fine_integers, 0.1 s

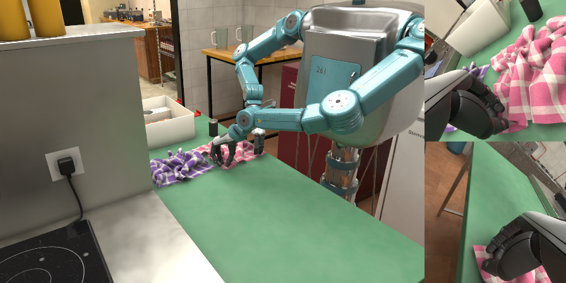R 289 -168 19, 0 0 -100, 53 85 0, 10, tips 15 34 124, 21 60 125, 4 60 125. L 451 -157 19, 0 0 -100, -47 88 0, 10, tips 15 -34 124, 21 -59 125, 4 -59 125. Base. Camera 999 710 601, -45 -78 -44, -86 51 -3
28905,-16807,1925,8699,30167,-38,1032,1539,3434,12418,2124,5953,12532,393,5979,12518,45124,-15692,1935,7655,-30445,39,991,1503,-3424,12439,2089,-5884,12541,420,-5945,12508,0,0,0

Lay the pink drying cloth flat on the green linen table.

28907,-16805,1727,8696,30170,-32,1011,1545,3402,12426,2120,5943,12495,399,5953,12537,45124,-15694,1737,7647,-30448,43,1008,1543,-3432,12489,2088,-5902,12546,423,-5983,12515,0,-19,0
